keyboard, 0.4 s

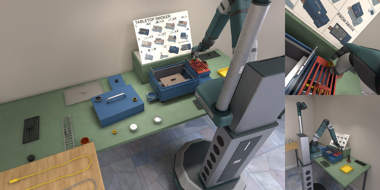R 363 802 1215, -1 100 1, -21 -1 98, 10, tips 11 29 125, 19 62 126, 7 45 69. Base. Camera 960, -2 69 72, 100 3 0

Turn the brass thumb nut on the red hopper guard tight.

> z6 thumb -4 -24 5 index -5 22 5
